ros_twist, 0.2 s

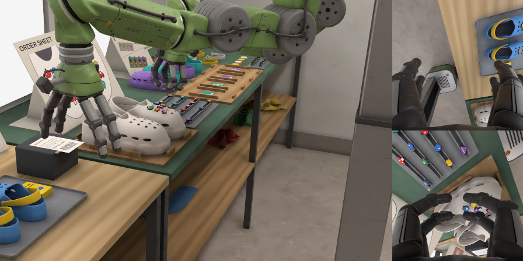R 514 -102 120, 14 10 -99, -80 60 -5, 17, tips 19 -16 130, 18 17 131, -18 16 130, -18 -17 131. L 414 594 227, 0 0 -100, 97 -26 0, 126, tips 18 74 147, 18 -74 147, -18 -74 147, -18 74 147. Base. Camera -87 1448 626, 28 -89 -36, -95 -32 4

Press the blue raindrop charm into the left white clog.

right_twist: {linear: {x: 0.010, y: -0.080, z: -0.027}, angular: {x: -0.02, y: 0.03, z: -0.70}}
right_gripper: {position: 0.017}
right_thumb: {thumb_x: 0.000, thumb_y: 0.000, thumb_z: 0.000}
right_index: {index_x: 0.000, index_y: 0.000, index_z: 0.000}
right_middle: {middle_x: 0.000, middle_y: 0.000, middle_z: 0.000}
right_ring: {ring_x: 0.000, ring_y: 0.000, ring_z: 0.000}
left_twist: {linear: {x: 0.000, y: 0.000, z: 0.000}, angular: {x: 0.00, y: 0.00, z: 0.00}}
left_gripper: {position: 0.126}
left_thumb: {thumb_x: 0.000, thumb_y: 0.000, thumb_z: 0.000}
left_index: {index_x: 0.000, index_y: 0.000, index_z: 0.000}
left_middle: {middle_x: 0.000, middle_y: 0.000, middle_z: 0.000}
left_ring: {ring_x: 0.000, ring_y: 0.000, ring_z: 0.000}
cmd_vel: {linear: {x: 0.000, y: 0.000}, angular: {z: 0.00}}
